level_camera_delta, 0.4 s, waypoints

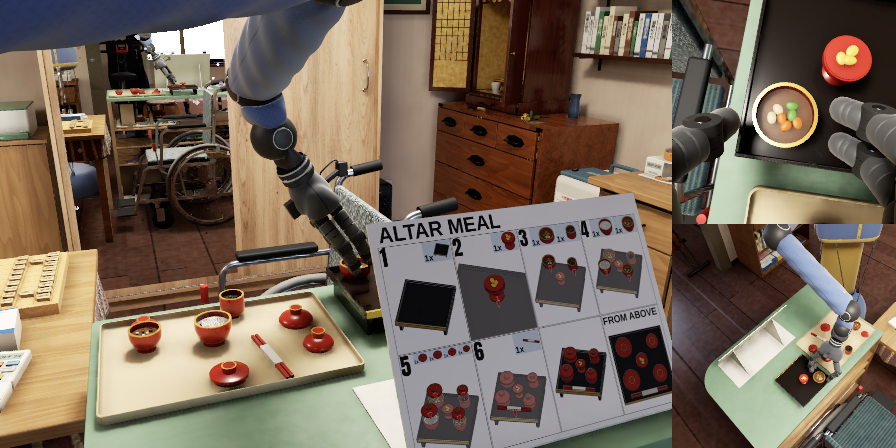R 21 405 1014, 47 86 21, 42 0 -91, 70, tips 0 -46 177, 15 45 178, -15 48 178. Base. Camera 502, 0 33 95, 100 0 0

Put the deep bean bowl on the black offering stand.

R377500454500451501499t500500500i500501500m500497500 B500500500
